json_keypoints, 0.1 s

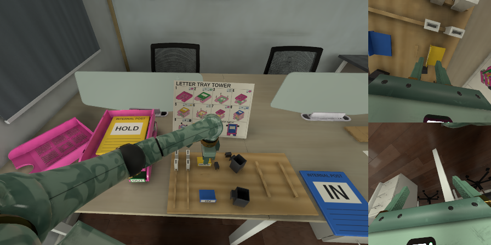R 169 -326 725, 41 0 -91, -2 100 -1, 110. L 515 65 825, 1 0 -100, 94 34 1, 30. Base. Head 20 44. Camera 134 28 1404, 68 25 -69, 34 -94 0
{"right": {"points": [119.7, -326.6, 834.1, 170.2, -391.4, 725.1, 168.2, -261.5, 724.4]}, "left": {"points": [514.2, 64.5, 944.6, 538.5, 73.2, 824.8, 491.6, 56.5, 824.4]}, "base": [0.0, 0.0, 0.000], "head": [0.349, 0.767]}

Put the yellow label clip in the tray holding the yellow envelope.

{"right": {"points": [119.8, -326.6, 834.1, 170.4, -391.5, 725.2, 168.3, -261.5, 724.4]}, "left": {"points": [511.6, 62.6, 923.2, 536.2, 71.0, 803.5, 489.2, 54.6, 803.0]}, "base": [0.1, 0.0, 0.000], "head": [0.347, 0.769]}
